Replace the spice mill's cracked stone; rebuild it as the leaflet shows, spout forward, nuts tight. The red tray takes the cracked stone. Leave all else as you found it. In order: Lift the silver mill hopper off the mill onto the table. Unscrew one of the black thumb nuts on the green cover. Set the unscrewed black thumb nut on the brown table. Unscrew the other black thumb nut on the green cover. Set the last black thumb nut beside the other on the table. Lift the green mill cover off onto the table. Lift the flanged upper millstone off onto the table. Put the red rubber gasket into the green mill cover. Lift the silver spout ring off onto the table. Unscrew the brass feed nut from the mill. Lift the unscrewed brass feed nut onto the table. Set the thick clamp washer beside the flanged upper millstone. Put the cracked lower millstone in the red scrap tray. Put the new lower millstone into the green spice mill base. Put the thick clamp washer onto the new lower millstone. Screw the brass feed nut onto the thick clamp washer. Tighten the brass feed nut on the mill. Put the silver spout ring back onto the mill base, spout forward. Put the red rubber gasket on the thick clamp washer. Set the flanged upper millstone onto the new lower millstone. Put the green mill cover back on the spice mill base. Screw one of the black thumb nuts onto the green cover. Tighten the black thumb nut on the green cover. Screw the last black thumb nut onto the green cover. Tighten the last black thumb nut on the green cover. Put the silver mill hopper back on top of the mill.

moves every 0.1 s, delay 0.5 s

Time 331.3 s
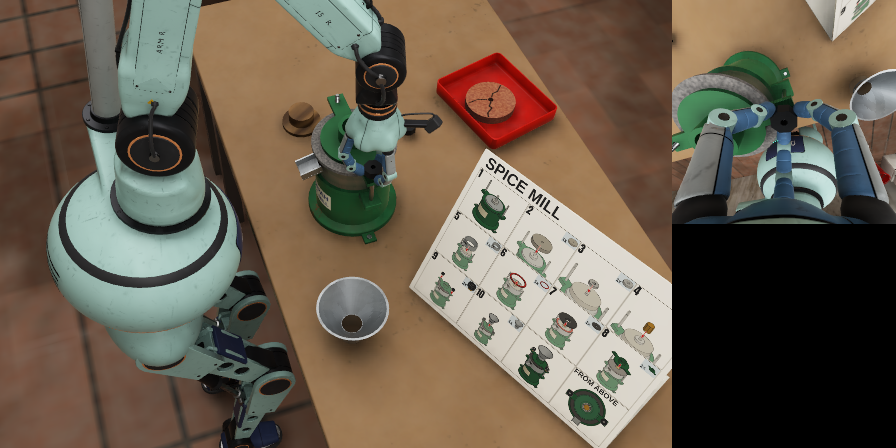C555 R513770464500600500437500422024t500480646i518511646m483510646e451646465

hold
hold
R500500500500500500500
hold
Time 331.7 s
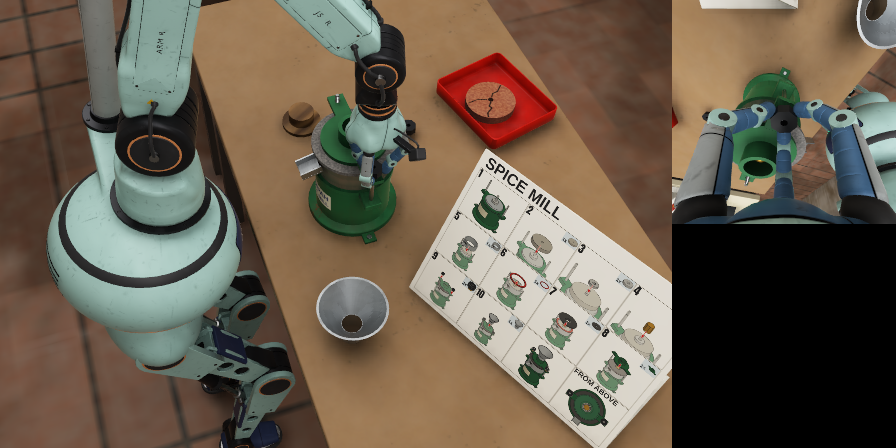C555 R513770464500600500401500485024t500480646i517511646m483510646e451646465

hold
hold
R499500501500499500500t500511495i483493492m516491492
R499499501500498501500t500502499i497499499m503498499
R499499501500498501500t500498500i501501500m499501500
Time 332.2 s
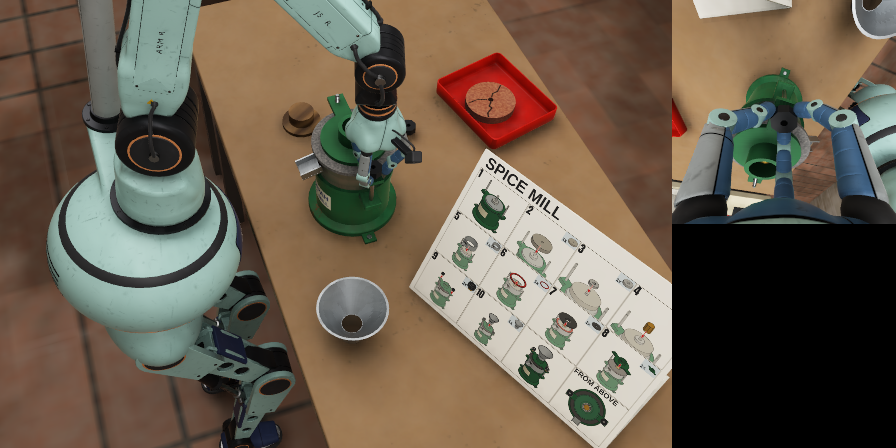C555 R513770463500600500401500489024t500481646i517511646m482510646e451646465

R499500501500495500500t500497500i503502500m497502500
R499500501500478500500t500496500i503502500m497502500
R499500500500460500500m497502500
R499500500500452500500
R499500499500449500500t500499500i502500500
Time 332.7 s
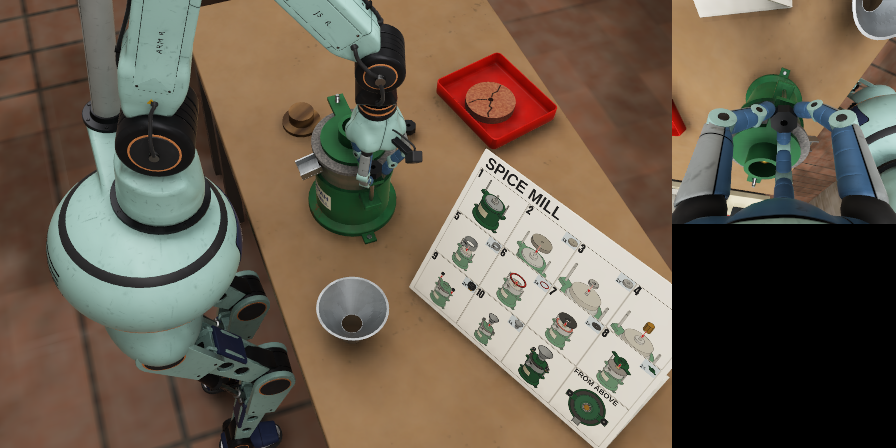C555 R513770463500600500401500487026t500480646i518512646m482510646e451646465

R500500499500447500500t500499500m499501500
R500500500500448500500t500498500i502500500m499501500
R500500500500448500500
R500500499501447500500
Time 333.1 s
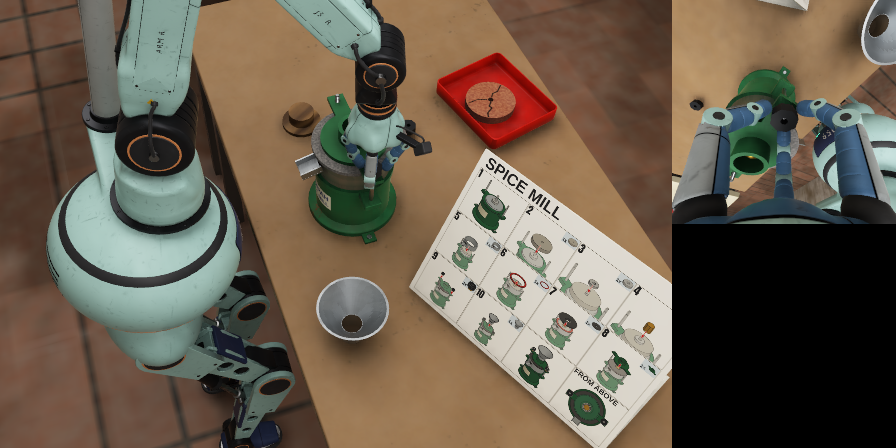C555 R513770464500600500410500456034t500475646i521514647m479512646e451646465

R500500499501448500500
R500500499500449500500
R500500499500448500500
R500500500500448500500
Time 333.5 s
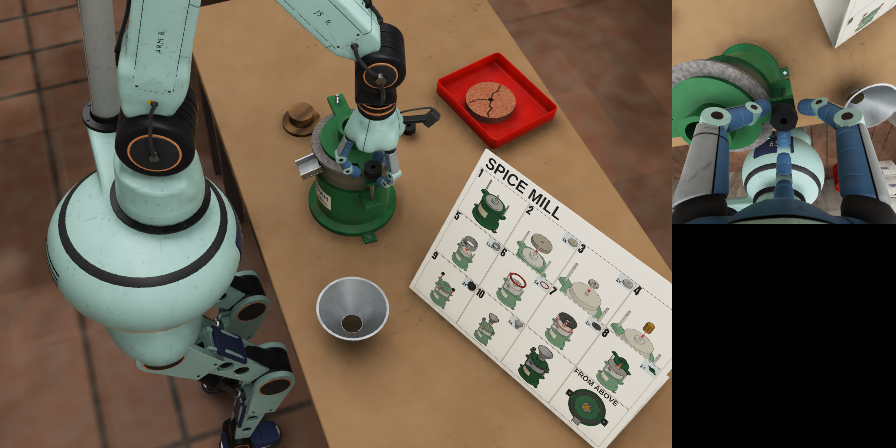C555 R513770464499600500467500406037t500474646i523514647m477513646e451646465

R501500500500448500500
R501500500500447500500
R500500499500449500500
R500500500500449500500
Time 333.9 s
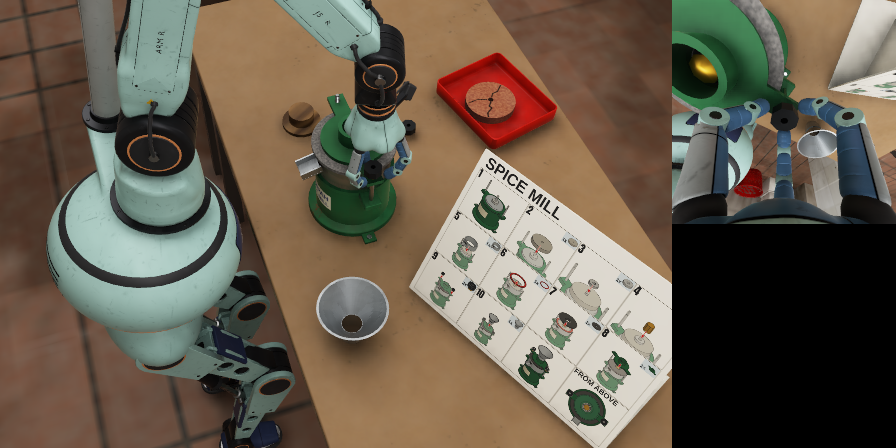C555 R513770463500600500545500411038t500473646i524514647m477513646e451646465

R501500500500448500500
R501500500500448500500
R501500500500447500500
R501500500500448500500
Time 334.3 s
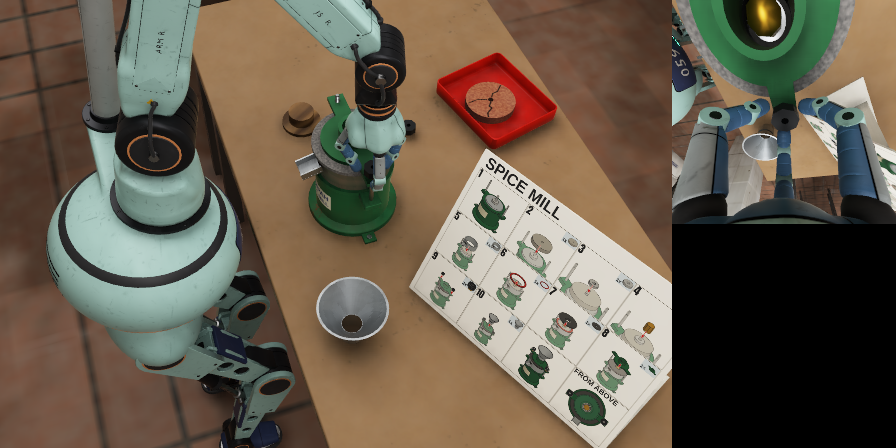C555 R513770463500600500595500470038t500473646i524514647m477513646e451646465

R500500501500449500500
R500500501500448500500
R500500501500448500500
R500500500500448500500
